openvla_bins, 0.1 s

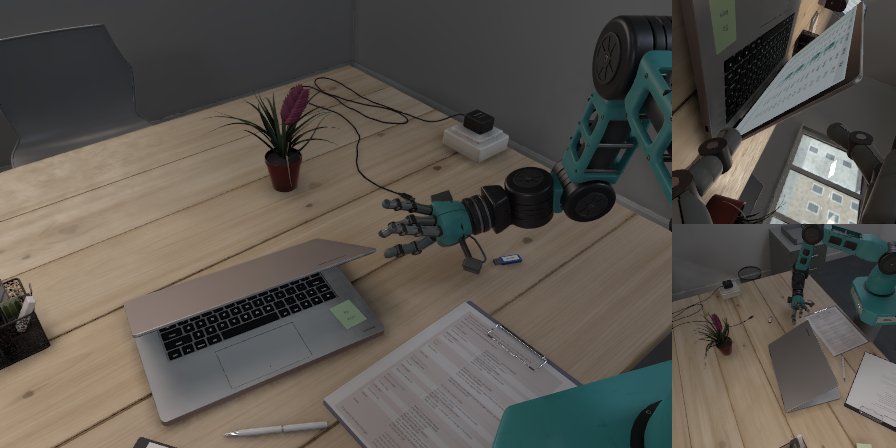R 85 29 866, -95 31 3, -17 -45 -88, 59, tips 0 -38 122, 19 83 111, 0 36 123, -19 86 108. Camera 676, 1 -78 -63

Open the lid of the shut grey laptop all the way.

129 128 130 145 124 127 144 128 128 128 128 128 128 128 128 128 128 128 128
